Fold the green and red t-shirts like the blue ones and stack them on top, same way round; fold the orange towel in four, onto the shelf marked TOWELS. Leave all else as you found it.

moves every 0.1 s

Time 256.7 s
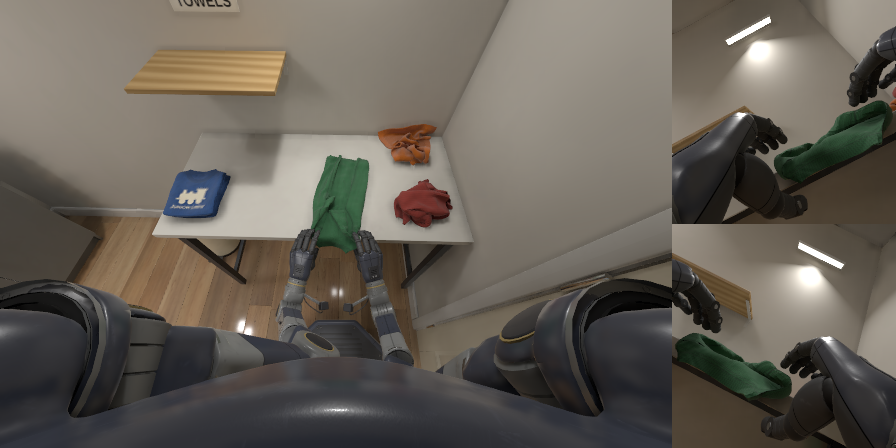C560 R516674331472534590496406534068t515506625i521589625m504589625r487590621l473588609e530626227 L481674333527533590497594466070t515495624i521411625m504411625r487410622l473409608e487620245 E500560

R500499505 L500499504500499500500
hold
L500499499
hold
Rt500502500i500496500m500496500r500495500l499499500 Lt500496500i500504500m500504500r500504500l500506501
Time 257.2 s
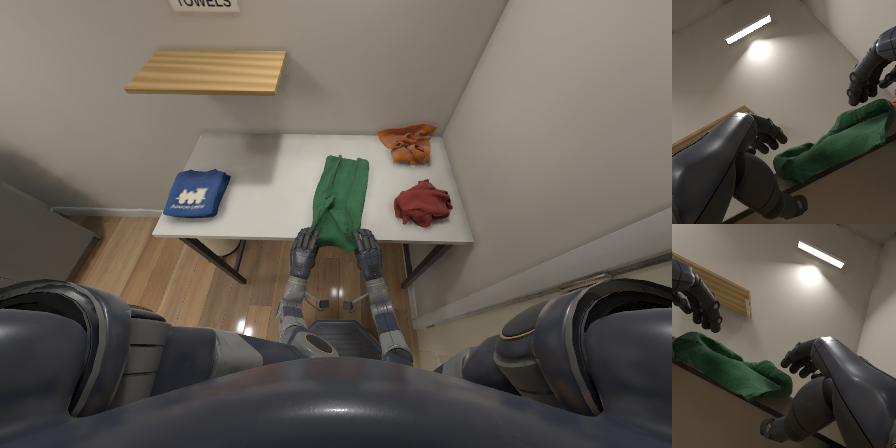C560 R516674332473534590496406534069t515505625i521589625m504590625r487590621l473588609e530626228 L481674333527534590497594466070t515495624i521411625m504411625r487410622l473409608e486620244 E500560

R499499500t500503500i500495500m500495500l499498500 L500499500t500495500i500505500m500505500r500505500l500508501
R499498501m500495500r500495500l499499500e495499502 L500498500t500495500m500505500r500505500
R500497501t500503500i500495500m500495500r500495500l499501499e493498503 L500497500t500495500i500505500m500505500r500505500l500505500
R500497500t500503500i500495500m500495500r500495500l499503498e493498502 Lt500496500i500505500m500505500r500505500l500504500
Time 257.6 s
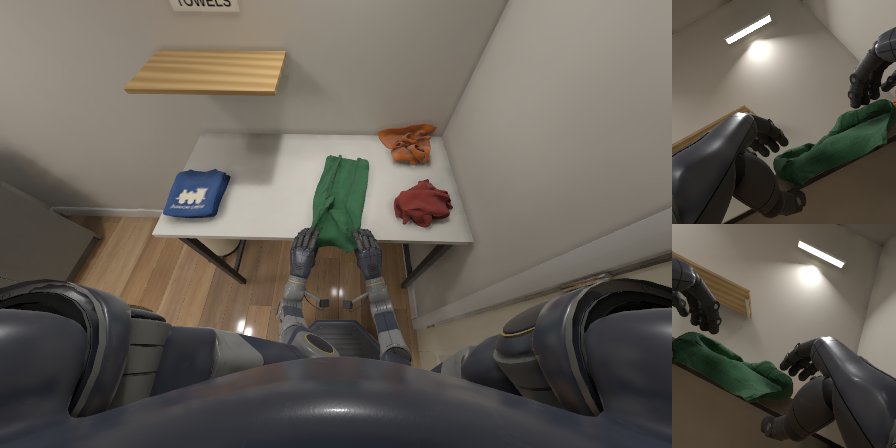C560 R516673333473534590496406534061t515507625i521584625m504584625r487584621l473583611e528626229 L481673334527534590497594466059t515490624i521416625m504416625r487416622l473417609e486620244 E500560

R499498499t500503500i500495500m500495500r500495500l499503498e494498501 L500498499t500496500i500505500m500505500r500505500l500504500
R499498498t500503500i500495500m500495500r500495500l499508498e494498501 Lt500496500i500505500m500505500r500505500l500504500
Rt500504500i500495500m500495500r500495500e494498501 L500498498t500496500i500505500m500505500r500505500l500504500
R500499498i500495500m500495500r500495500 Lt500496500i500505500m500505500r500505500l500504500
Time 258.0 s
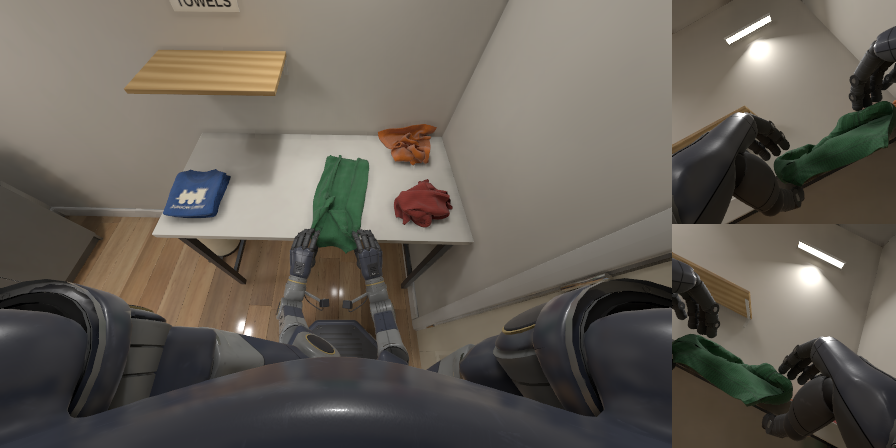C560 R516673333473534590496406534051t515511625i521577625m504578625r487578621l472588610e525625229 L481673334527534590497594466048t515485624i521423625m504423625r487422622l473422609e487619244 E500560

R501499498t500504500i500495500m500495500r500495500 L500499498t500496500i500505500m500505500r500505500l500505500
R500498498t500505500i500495500m500495500r500495500 L500498498t500496500i500505500m500505500r500505500l500505500
Ri500495500m500495500r500495500 Lt500496500i500505500m500505500r500505500l500505500
R499498498t500505500i500495500m500495500r500495500 L500499498t500496500i500505500m500505500r500505500l500505500
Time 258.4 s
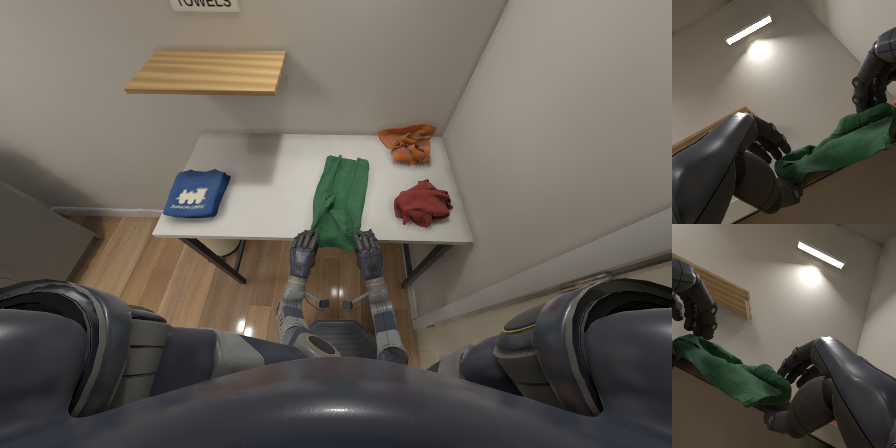C560 R516672332473534590496406534040t515516625i521571625m504572625r487571621l472590609e525624229 L481672333527534590497594466037t515481624i521429625m504429625r487428622l473428609e487619244 E500560

Rt500505500i500495500m500495500r500495500 L500499498t500496500i500505500m500505500r500505500l500505500
R500499498t500505500i500495500m500495500r500495500 L500498498t500495500i500505500m500505500r500505500l500505500
R500499498t500505500i500494500m500495500r500495500 L500498498t500495500i500505500m500505500r500505500l500505500
R500498498t499505500i500494500m500495500r500495500 Lt500495500i500506500m500505500r500505500l500505500
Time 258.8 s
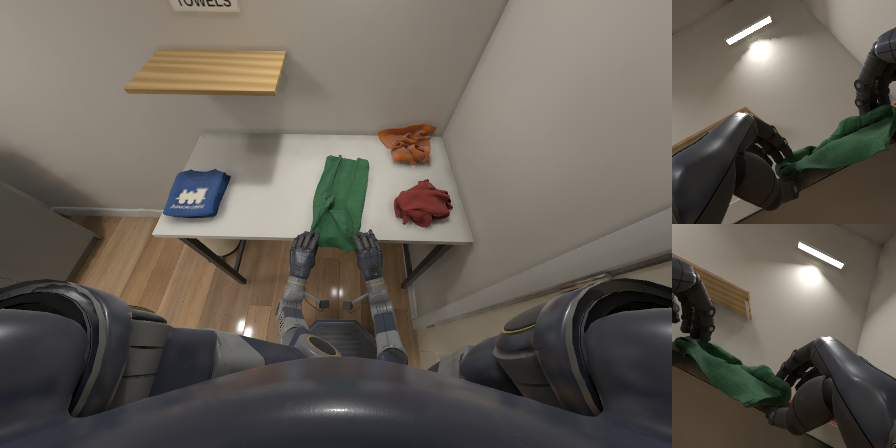C560 R516672332473534590496406534028t516522625i521565626m504565625r487565621l472590609e525624228 L482672333527534590497594466026t515476624i521435626m504435625r487434622l472434609e488619243 E500560

R500498498t499506500i500494500m500495500r500495500 L500498498t500495500i500506500m500505500r500505500l500505500
R500498498t500506500i500494500m500495500r500495500 Lt500495500i500506500m500505500r500505500l500505500
Rt500506500i500494500m500495500r500495500 L500499498t500495500i500506500m500506500r500505500l500505500
R500499498t500506500i500494500m500495500r500495500 L499499498t500495500i500506500m500506500r500505500l500505500
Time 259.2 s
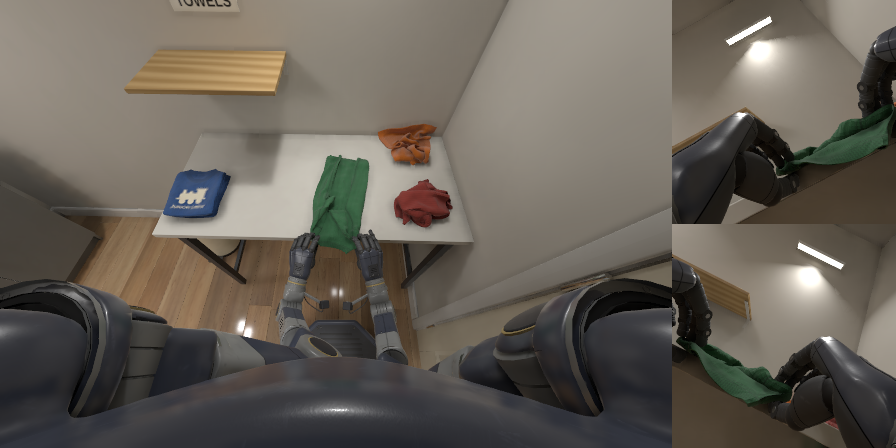C560 R516671332473534590496406534015t515528625i521558626m504559625r487559622l472590609e524624228 L482672332527534590497594466014t516470625i521442626m504441626r487440622l472441609e488619243 E500560

R500499498t500505500i500494500m500495500r500495500 L500498498t499495500i500506500m500506500r500505500l500505500
R500498498t500506500i500494500m500495500r500495500 L500498498t499495500i500506500m500506500r500505500l500506500
R500498498t500506500i500493499m500495500r500495500 Lt500495500i500506499m500506500r500505500l500506500
Rt500506500i500494499m500494500r500495500 L500499498t500494499i500506498m500506499r500505500l500506500
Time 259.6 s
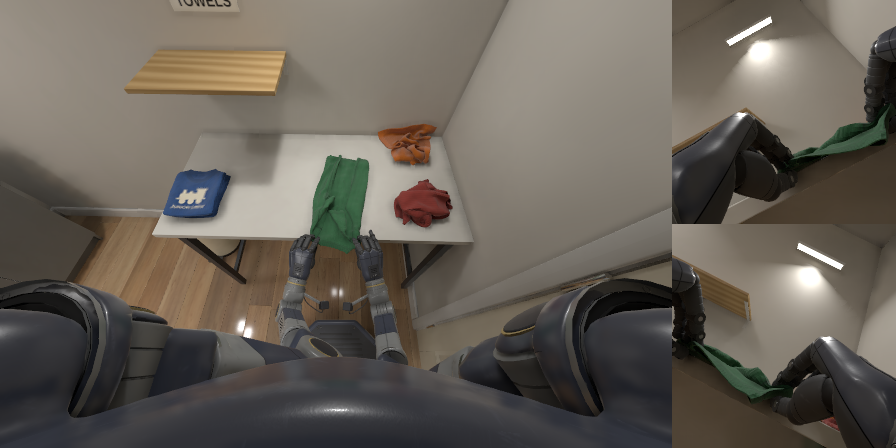C560 R516671331473534590496406534003t515534625i521552626m504554626r488553622l472590609e524624227 L481671332527534590497594466003t515465625i521448626m504447626r487447622l472448609e489618243 E500560

Rt500507499m500494499r500495500 Lt500493500m500506499r500505500
R500499499t500509499m500494499r500495500 L500499499t500496499i500502499m500503498r500505500
Rt501514496i499492497m500496498 Lt501486496i499507498m501506497
Rt502525490i498485494m501493496l501499500 Lt502475490i498514495m501510495
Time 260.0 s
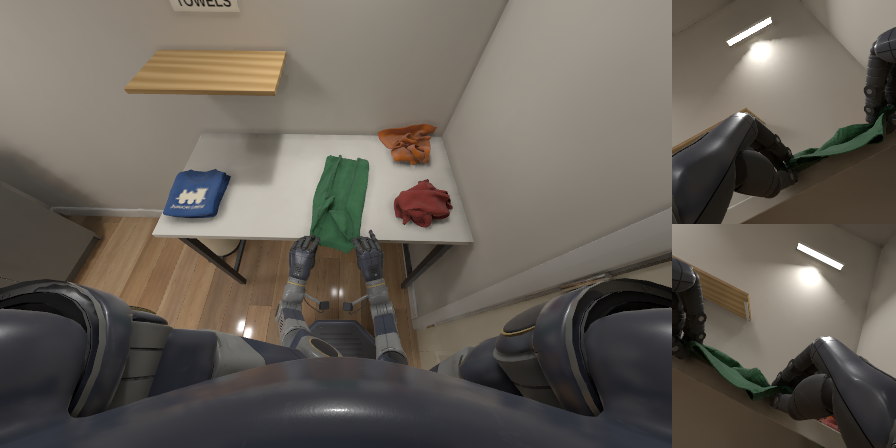C560 R516671331473534590496406534001t515535626i521552626m504551627r487548622l472590609e524623227 L481671332527534590497594466001t515465626i522449626m504448627r487452622l472451609e489618242 E500560

Rt504533484i497480491m501490494 Lt503468485i497518492m501512494
Lt503469486
Rt504533485l500498501
Lt503470486i496517492
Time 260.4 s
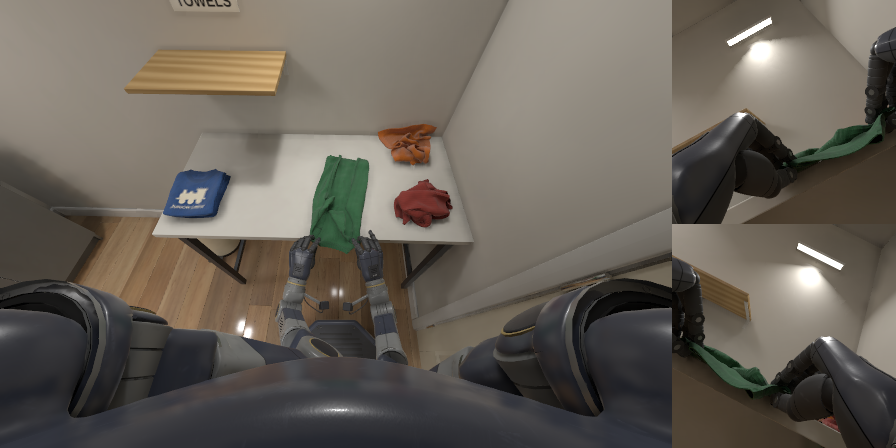C560 R516671331473534590496406534000t516536625i523551626m503550626r488547622l473589609e524623227 L481671332527534590497594466000t516462625i524450626m502449627r487453622l472451609e489618243 E500560

hold
Ri495481491l500501500
hold
Li498518492
hold
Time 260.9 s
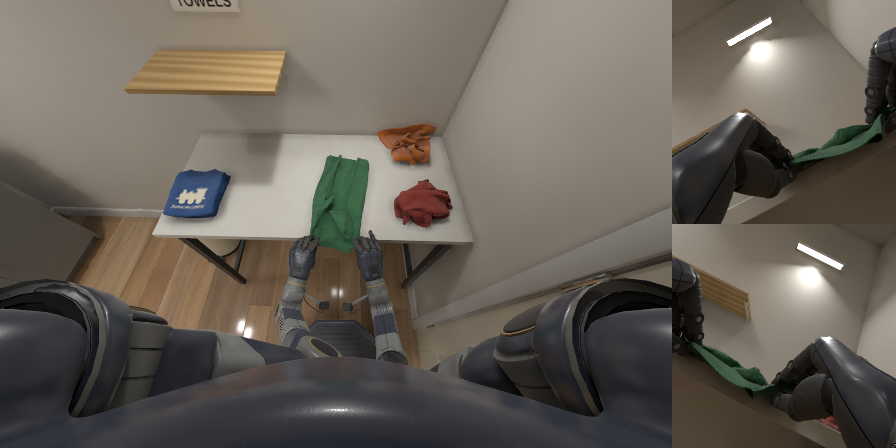C560 R516671331473534590496406534000t516536625i523551626m503550626r488547622l472588610e524623227 L481671332527534590497594466000t515462624i521449626m502449626r487453622l472451609e489618243 E500560

B495499500
B482496500
B467492500
B457489500
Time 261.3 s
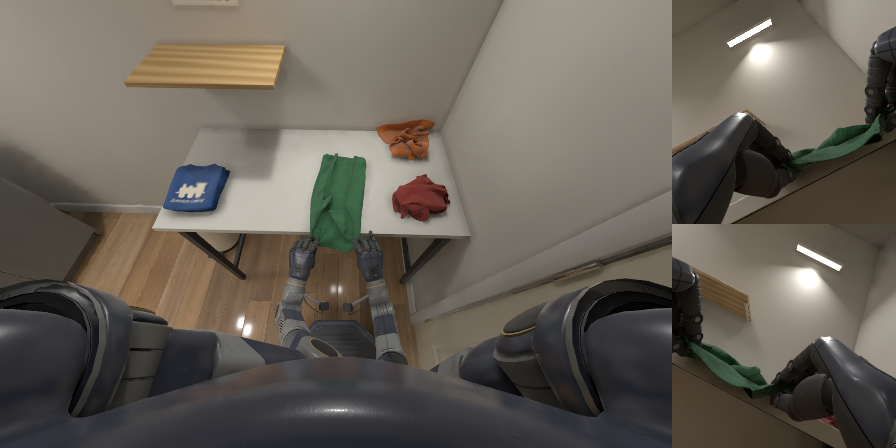C561 R516671329473534590496406535000t516536625i523551626m503550626r488547622l472588610e523623227 L482671330527534590497594466000t515461624i521450626m503452626r487453622l472451609e489618242 E500560

B457489500
B465491500
B481495500
hold
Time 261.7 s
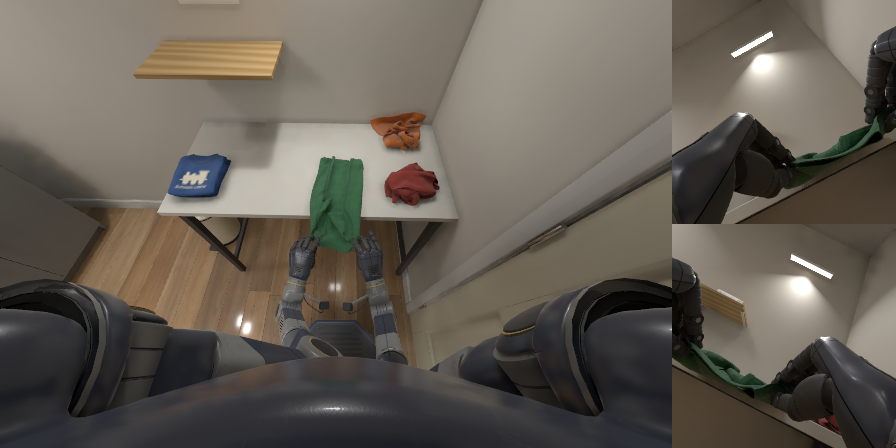C560 R515670332472533590496406533000t516536625i523551626m503550626r488547622l472588610e523624230 L481670333527533591496594467000t515461624i521450626m503452626r487453622l472451609e488618246 E500560

hold
hold
hold
hold
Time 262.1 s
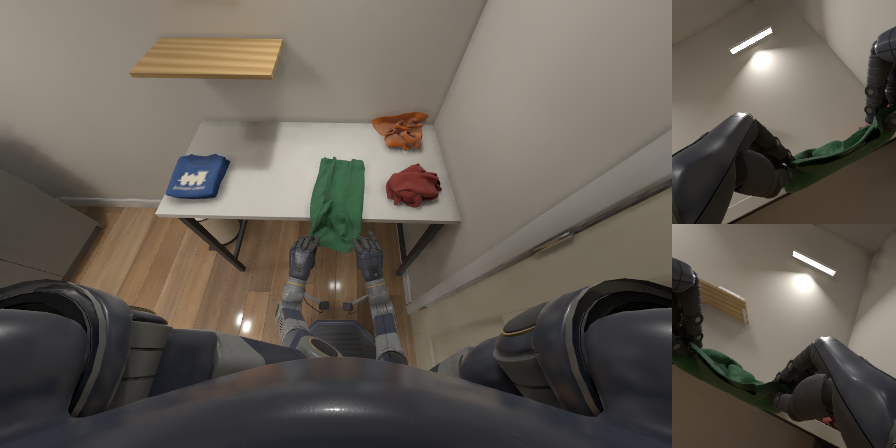C560 R516671331473534590496406534000t516536625i523551626m503550626r488547622l472588610e524623227 L481671331527534590497594466000t515461624i521450626m503452626r487453622l472451609e489618242 E500560

hold
hold
hold
hold
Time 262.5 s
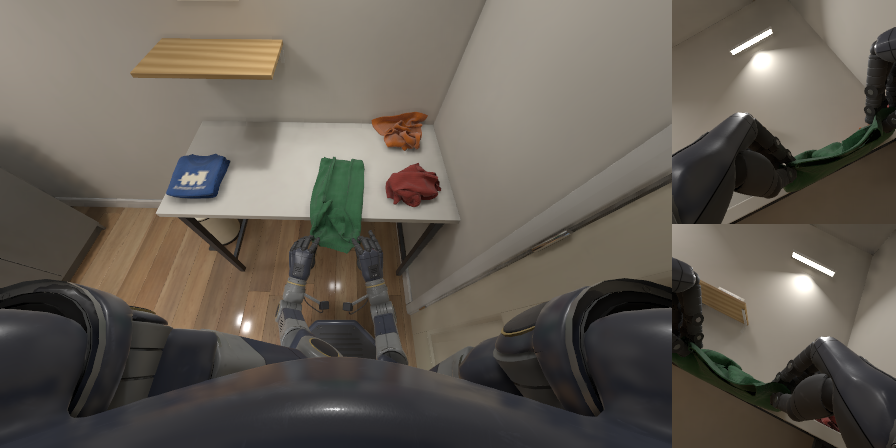C560 R516671331473534590496406534000t516536625i523551626m503550626r488547622l472588610e524623227 L481671332527534590497594466000t515461624i521450626m503452626r487453622l472451609e489618242 E500560

hold
hold
hold
Re492498505
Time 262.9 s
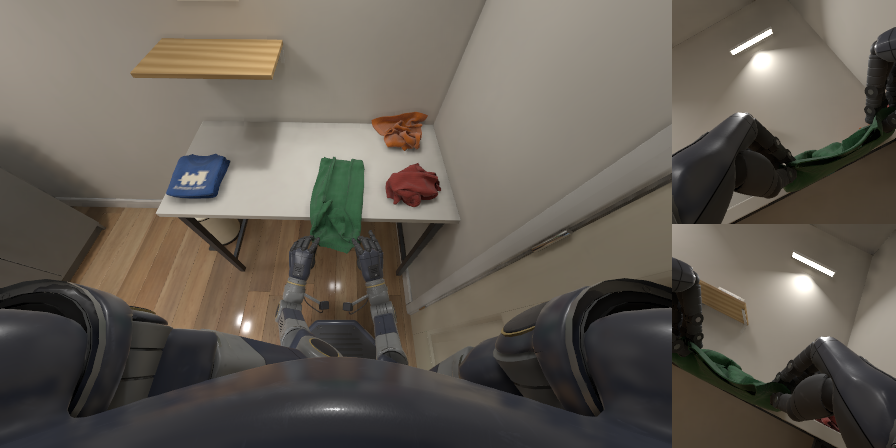C560 R516671331473534590496406534000t516536625i523551626m503550626r488547622l472588610e524623227 L481671332527534590497594466000t515461624i521450626m503452626r487453622l472451609e489618243 E500560

Re487496508
hold
R500498499499498500500 L500498499499501500500
R500496499497496500500 L500496498497503500500
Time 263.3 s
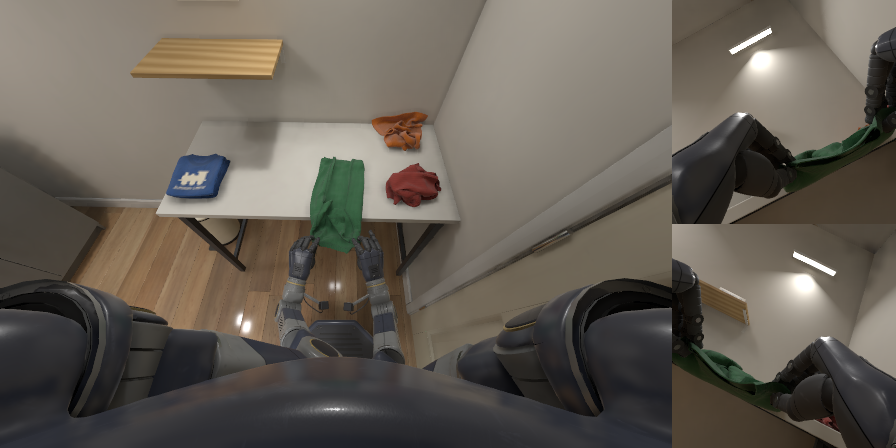C560 R516670331471535589495407535000t516536625i523551626m503550626r488547622l472588610e520622229 L482670332528535589496593465000t515461624i521450626m503452626r487453622l472451609e489618242 E500560

R501494499495494500500 L499494496495506500500
R501492500494493501500 L498492496494508500500
R501489500492491501500 L499489496492510499500
R501486499491489500500 L499486495491511499500
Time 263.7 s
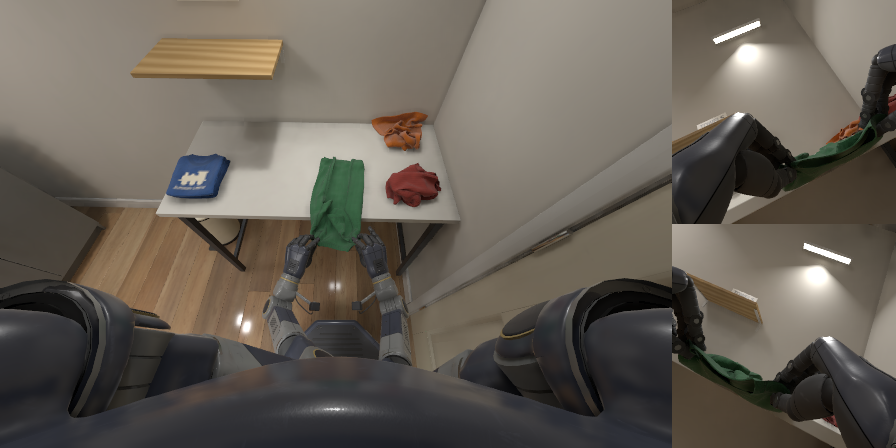C560 R516667331460544580491411544000t516536625i523551626m503550626r488547622l472588610e522622225 L482667330539544581492589456000t515461624i521450626m503452626r487453622l472451609e490617238 E500560

R502484499491489500500 L498484494491511500500
R502483499491490501500 L498483495491511500500
R501482499491489501500 L499482495491511499500
R501481499491489501500 L499481495491510499500
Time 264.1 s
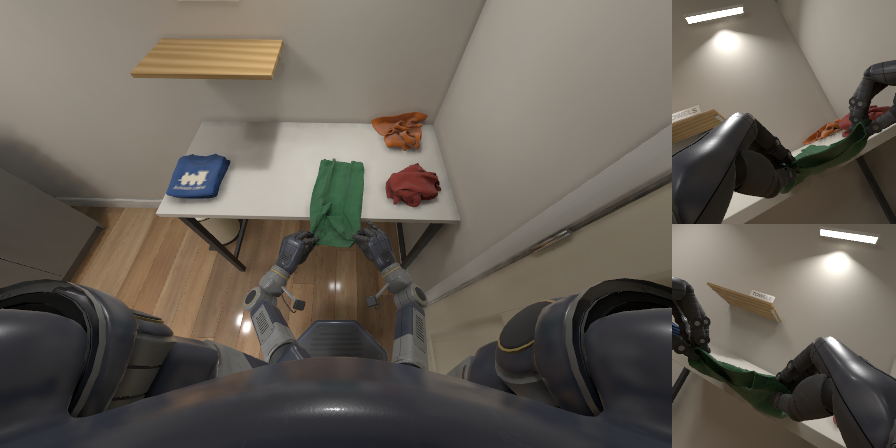C560 R516661330449553568485417553000t516536625i523551626m503550626r488547622l472588610e526622220 L481661328551553568485583447000t515461624i521450626m503452626r487453622l472451609e489617232 E500560

R501480498491490500500 L499480495491510500500
R501479498490491499500 L499479495490509500500
R500476497489493499500 L499476494489508501500
R500474495488494498500e502500498 L500474494488507502500
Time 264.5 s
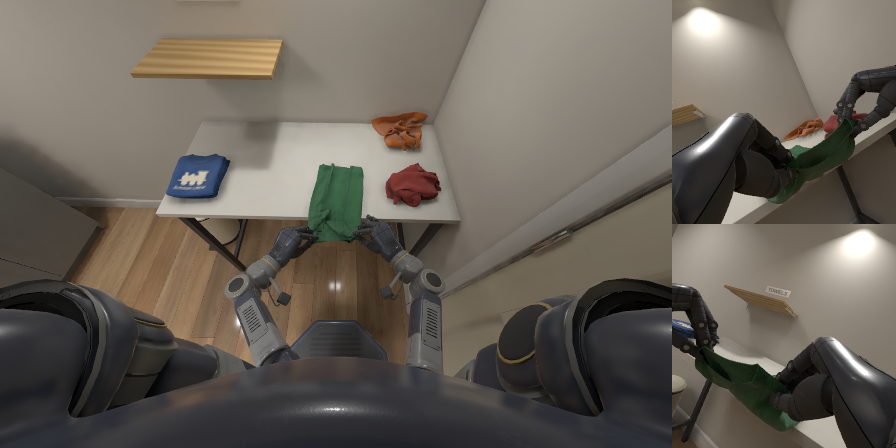C560 R516651329441564550475427564000t516536625i523551626m503550626r488547622l472588610e531623218 L481651325559564550475573436000t515461624i521450626m503452625r487453622l472451609e487617228 E500560

R500472494487494498500e500501501 L500471494488506502500
R500471494487494498500 L499471494488505502500e496502498
R500472494489495498500 L500472494489505502500e493504500
R500477494491496499500 L500477496491504502500e491506501
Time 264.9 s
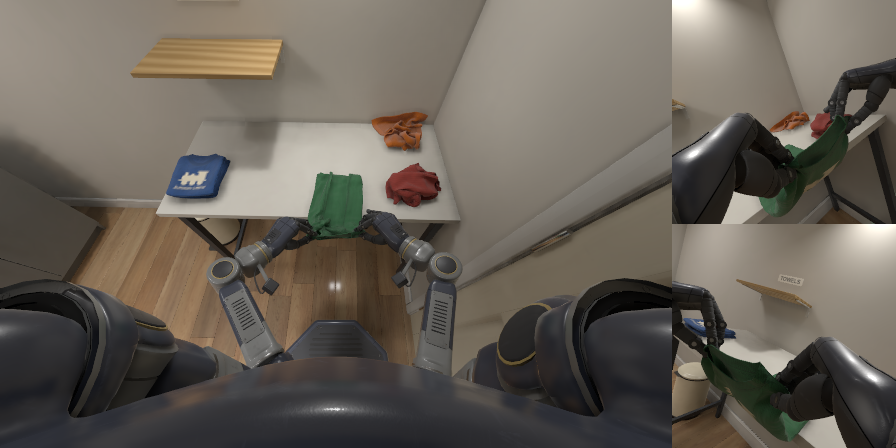C560 R516639326441573533467440573000t516536625i523551626m503550626r488547622l472588610e532624219 L481639322559573533467560427000t515461624i521450626m503452625r487453622l472451609e485618227 E500560

R500484496494497499500 L500484497494503501500
R499490497497498500500 L500490498497502500500
R499495498499499500500
hold
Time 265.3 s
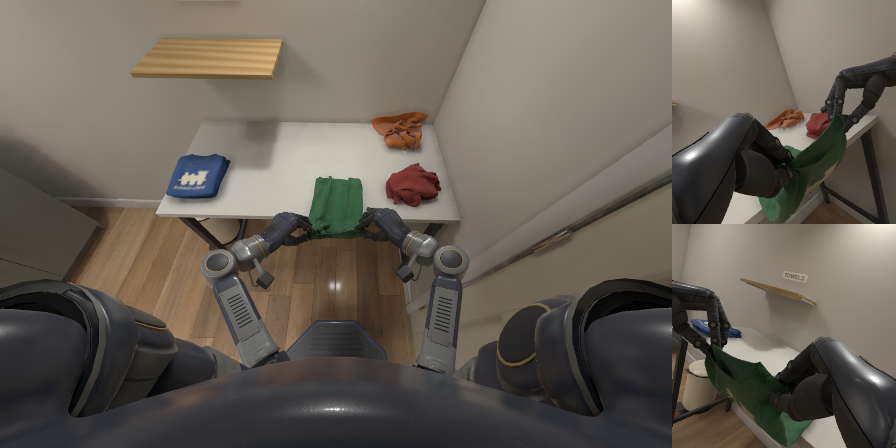C560 R516636325440575528465444575000t516536625i523551626m503550626r488547622l472588610e534625221 L481636321560575528465556425000t515461624i521450626m503452625r487453622l472451609e483620227 E500560

R500500499500500500500 L500500499500500500500
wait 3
R500497500499500500500 L499497500499500500500
R500495501498500499500 L499495501498500501500
R499491503496500498500 L500491504496500502500
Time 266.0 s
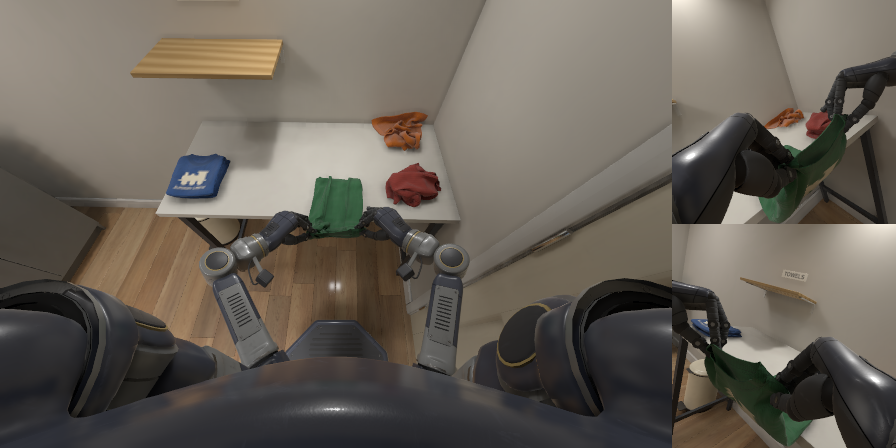C560 R516635325441576527465445576000t516536625i523551626m503550626r488547622l472588610e535625222 L481635322559576527465555424000t515461624i521449626m503452625r487453622l472451609e481620227 E500560

R499488505494500497500 L501487507494500503500
R500485508493500496500 L500485511493500504500
R500484511492500496500 L500484514492500504500
R499486514491500496500 L500485516491500504500
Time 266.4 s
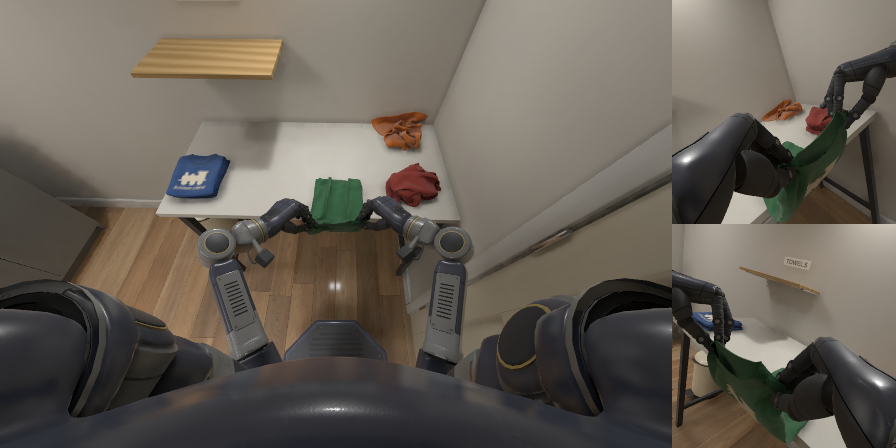C560 R516630328444581520462454580000t515536625i523551626m503550626r488547622l472588610e542629230 L481630326555581520462546420000t515461624i521449626m503452625r487453622l472451609e470626232 E500560

R499488515491500496500 L500487517491500504500
R500490516491500496500 L500491517491500503500
R499491517492500496500 L500494518491499503500
R499493521492500497500 L501495522492499503500
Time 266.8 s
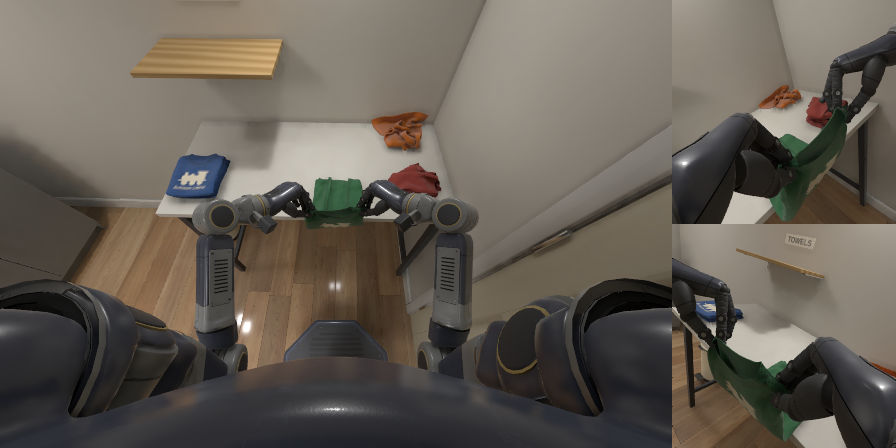C560 R516625335450586507460469586000t515536625i523551626m503550626r488547622l472588610e554631245 L481626334550587507460530414000t515461624i521449626m503452625r487453622l472451609e437631244 E500560

R500495524492500497500 L501494526493500503500
R501495527492500496500 L501494529493500503500
R500496529492500496500 L501495531493499503500
R500497530493500497500 L500497531494499503500
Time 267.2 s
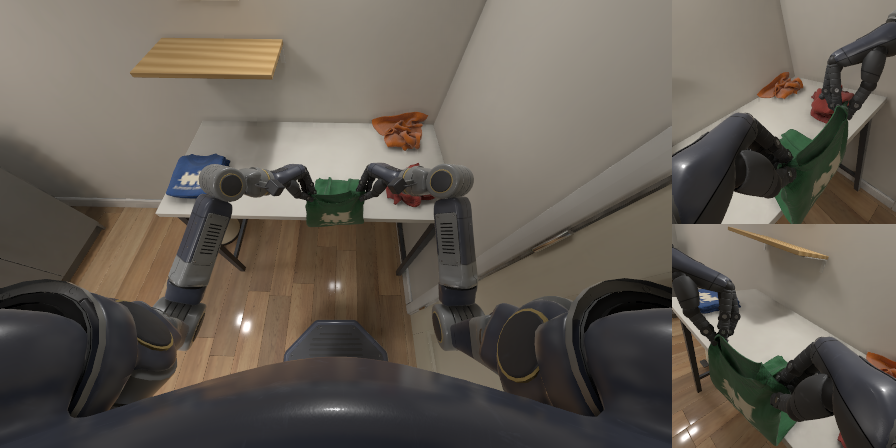C560 R516624345455589498458481589000t515536625i523551626m503550626r488547622l472588610e564628265 L481624344546589498458519411000t515461624i521449626m503452625r487453622l472451609e417622264 E500560

R500498529493501497500 L500498529494500503500
R500500527495502496500 L501499528495498504500
R500503526497503496500 L501502527497497504500
R501507525498504496500 L502506526498496504500
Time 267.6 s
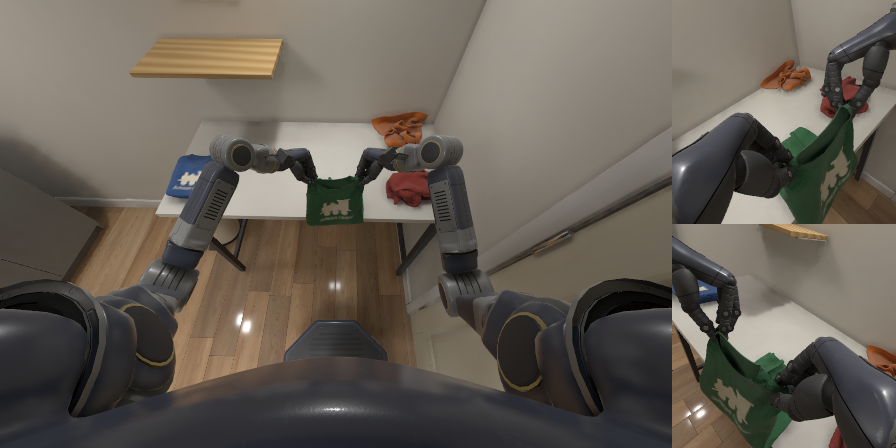C560 R516624359460591489459493591000t515536625i523551626m503550626r488547622l472588610e568621279 L481624358540591490460508409000t515461624i521449626m503452626r487453622l472451609e413614279 E500560

R501510525498504496500 L502509525498496504500
R501512524498504496500 L502512525498496504500
R501513524499504496500e502489516 L502514525498496504500
R501514523499504496500 L502514523499496504500
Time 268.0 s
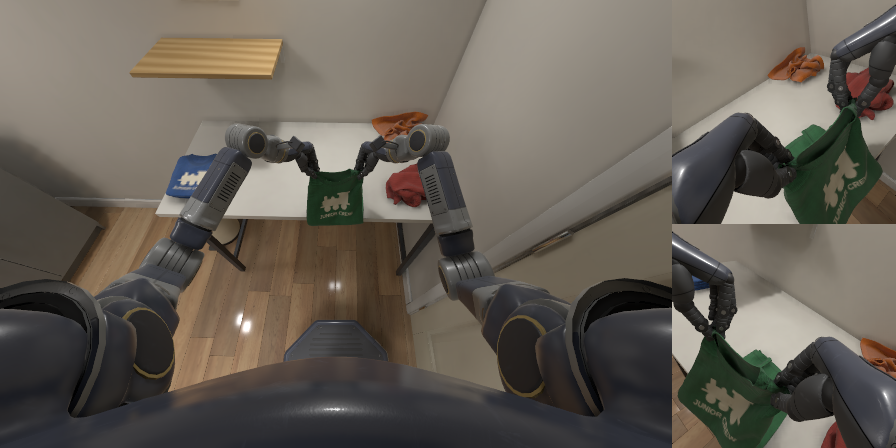C560 R516630370465593488464498593000t515536625i523551626m503550626r488547622l472588610e568617286 L482630370535593489464502407000t515461624i521449626m503452625r487453622l472451609e416609288 E500560

R502514521499504496500 L502514522499496504500
R501516519500504497500 L501516520500496503500
R501517519501503498500 L501518519501496503500
R501519518502503498500 L502520519501497503500
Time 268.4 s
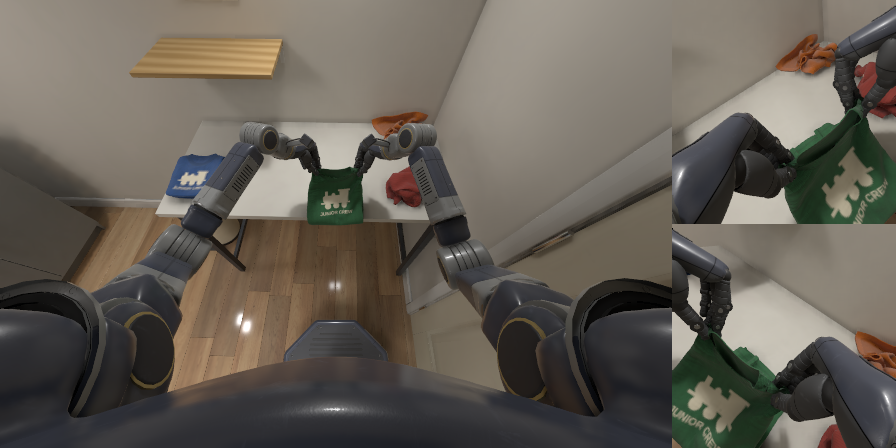C560 R517637380469594489469501595000t515536625i523551626m503550626r488547622l472588610e567614291 L482637379531594490470500405000t515461624i521449626m503452625r487453622l472451609e420606293 E500560

R502520518502503498500 L502520518501497502500e509494510
R501521517501503498500 L502521517502497502500e509495509
R501521516501503497500 L501522516502497502500
R500522514501503497500 L501522515501497502500
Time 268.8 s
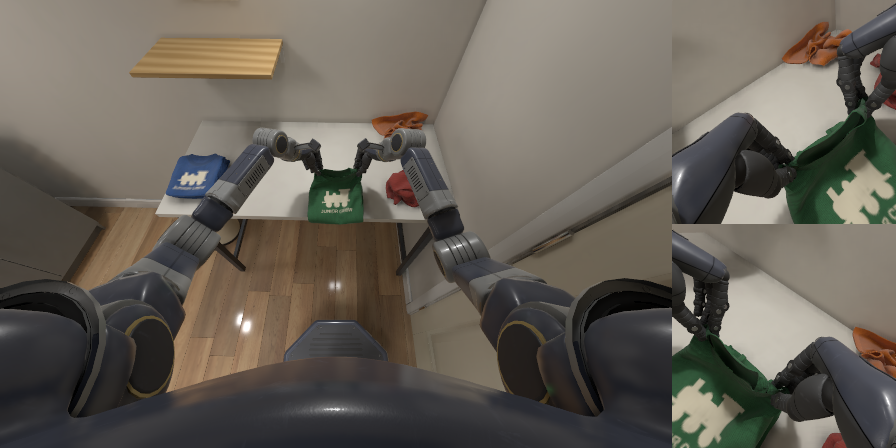C560 R517647388472595492473500596000t515536625i523551626m503550626r488547622l472588610e564612294 L483647388529595492474500404000t515461624i521449626m503452626r487453622l472451609e424604297 E500560

R500522512501503498500 L500522514501497502500
R500522512501502499500 L500523514501497502500
R500523511501502499500 L500523513
R500521509501502499500 L500521511501498501500
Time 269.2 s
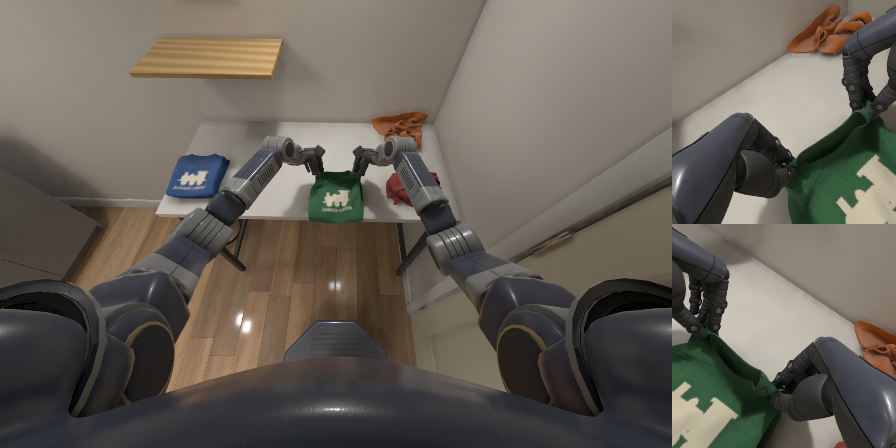C560 R517657394473596493477500597000t515536625i523551626m503550626r488547622l472588610e561609297 L483657394527596493477500403000t515461624i521449626m503452626r487453622l472451609e430603301 E500560

R500519507501502499500 L500518509501498501500
R500513504 L500513505
R500507502500501499500 L500507502500499501500
R500502500 L500502500
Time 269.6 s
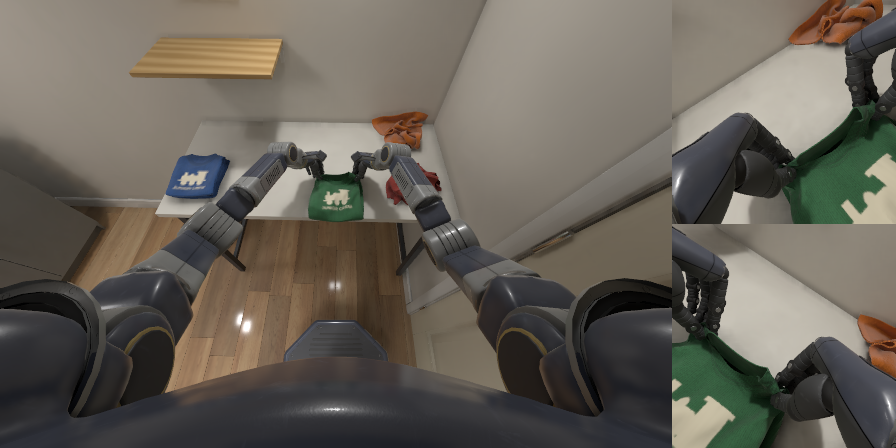C560 R517663396474596494479500598000t515536625i523551626m503550626r488547622l472588610e559608299 L483664397526597494479500402000t515461624i521449626m503452626r487453622l472451609e435601303 E500560

R500500499
L500499499
hold
hold
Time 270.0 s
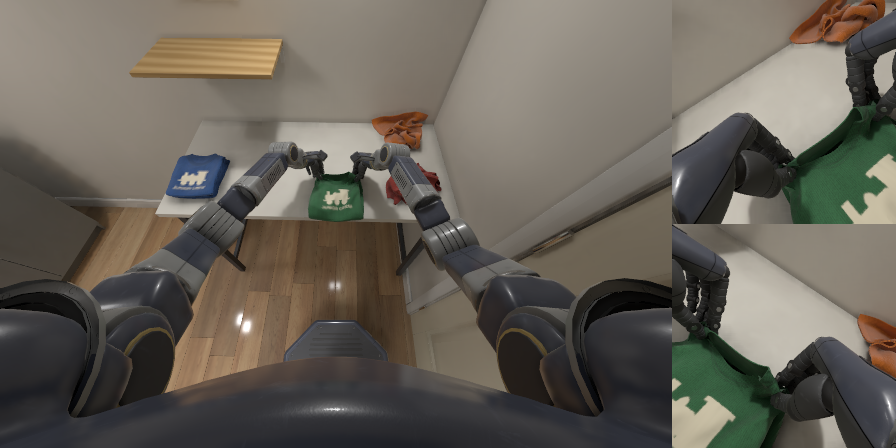C560 R517664396475597494479500598000t515536625i523551626m503550626r488547622l472588610e558608299 L483664398525597494479500402000t515461624i521449626m503452626r487453622l472451609e436601303 E500560

hold
hold
L500499497
R500498498 L500498497
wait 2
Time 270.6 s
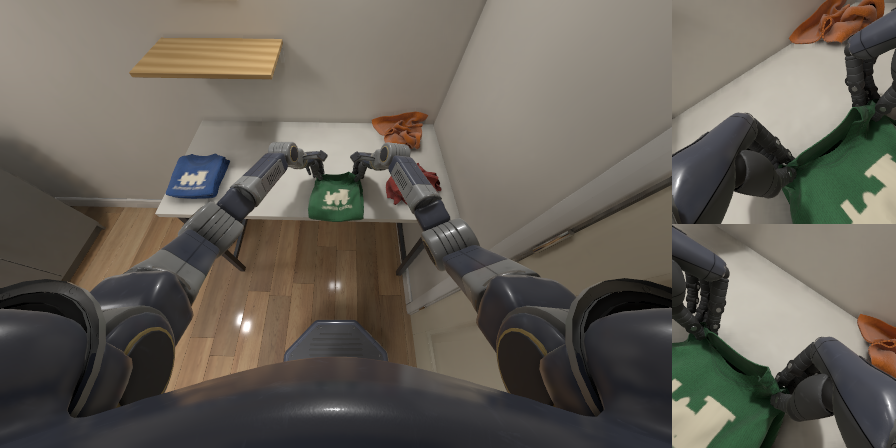C560 R517663396475597494479500598000t515536625i523551626m503550626r488547622l472588610e558608299 L483664397525597494479500402000t515461624i521449626m503452626r487453622l472451609e435601303 E500560

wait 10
Rt503528488i497485493m501494496r500503500l500499500 Lt503476490i498514494m502505497r500497500l500497500
Rt502511495i498499498m501505499r499507501l500492501 Lt501492496i499500499m501494499r499489501l498488501
R500500499t501493499i500514501m501512499r499518500l502485500 Lt500510500i500486500m500483500r499480500l499481501
Rt501487499i502517500m501516500r499523502l502487499 Lt500516501i500483500m501484500r500484500l500482500
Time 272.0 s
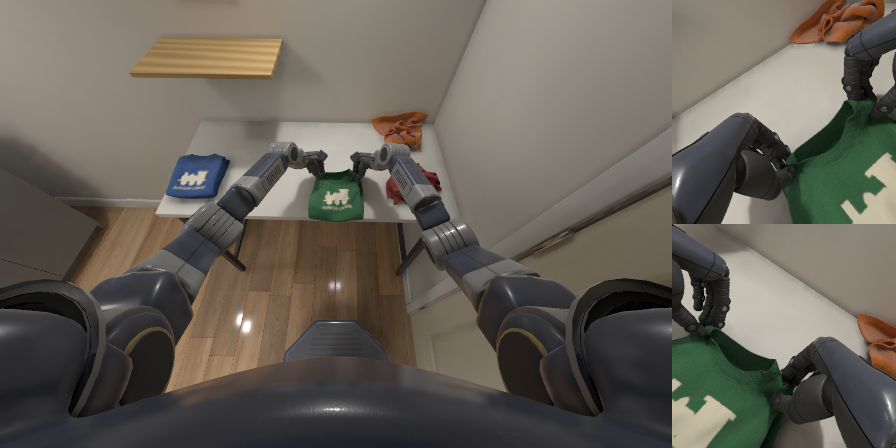C560 R517664396475597494479500598002t515538624i520555626m504555625r487554622l472579612e558608299 L483664397525597494479500402000t515460623i521445626m503445625r487443622l470441610e435601303 E500560

Rt500484500i502518499m500517500r500514500l501493498 Lt500519502i500482499m501483500r501492499
Rt500490501i501509499m500510501r500507499l500498498 Lt500511501i500491499m501492500r501494500l502494499
Rt500497501i501502500m500504501r501502499l499500499 Lt500503500i500498500
Li500501500r500496500
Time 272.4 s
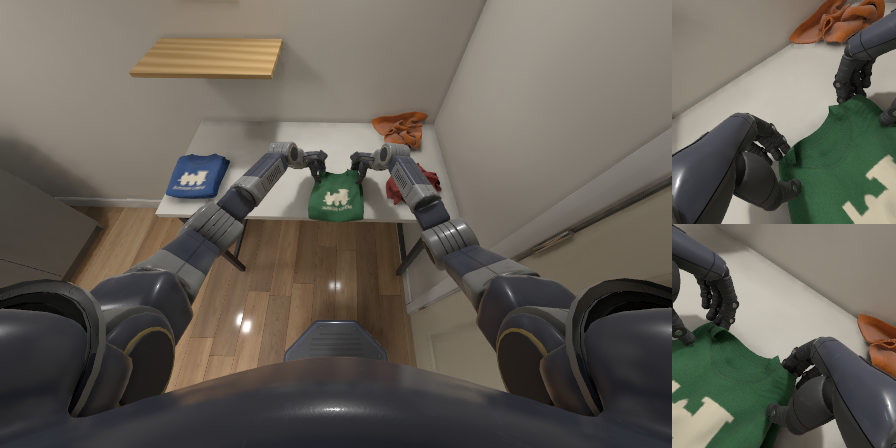C560 R517664396475597494479500598031t515523625i521570625m504570626r487569622l473571609e558608299 L483664397525597494479500402032t515477625i521430626m504430625r488431622l473429609e435601303 E500560

Rt500501500m500499500 Lm500501500
L500500499i500501500
R500500499
L500500499
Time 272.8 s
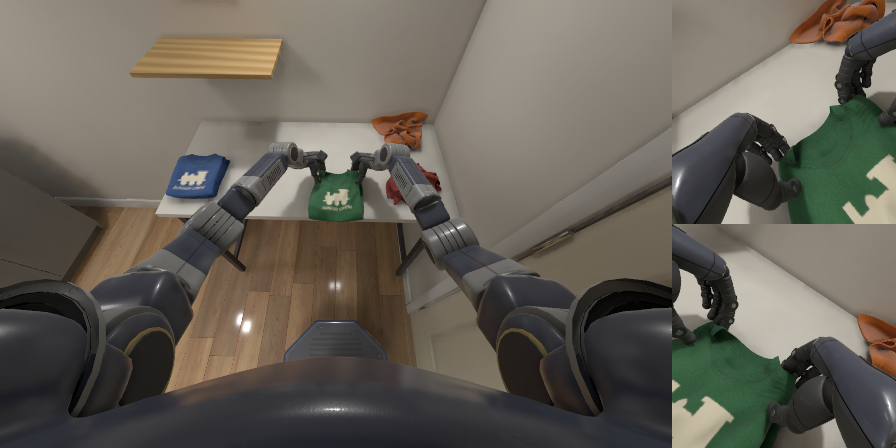C560 R517664396475597494479500598030t515524625i521569626m504569625r488570622l473572609e558608299 L483664398525597494479500402031t515476625i521431626m504431625r487430622l473429609e435601303 E500560

R500499500
L500499499
R500499500 L500499500
R500500501 L500499502
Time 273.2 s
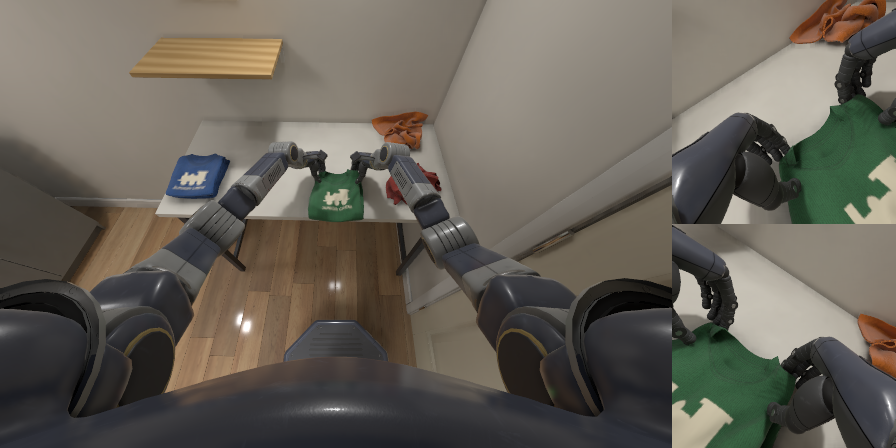C560 R517664397475597494479500598030t515524625i521569626m504569625r488570622l473572609e558607300 L483664398525597494479500402030t515476625i521431626m504431625r487430622l473429609e436601303 E500560

R500499505 L500499505
R501499509 L500499508
R500498511501500500500 L499498511501500500500
R500499512 L500498512
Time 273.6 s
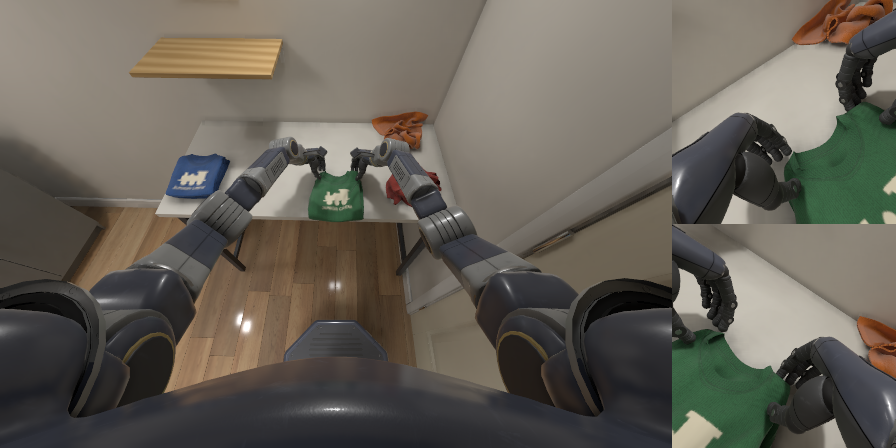C560 R517664402475597494479500598030t515524625i521569626m504569625r488570622l473572609e556603303 L483664403525597495479500402030t515476625i521431626m504431625r487430622l473429609e441597307 E500560

R501497512502500500500 L500497511502500500500
R502494512504499501500 L499494510504501499500
R502492508505499501500 L498492507506501499500
R502490504506500501500 L497489503506501499500
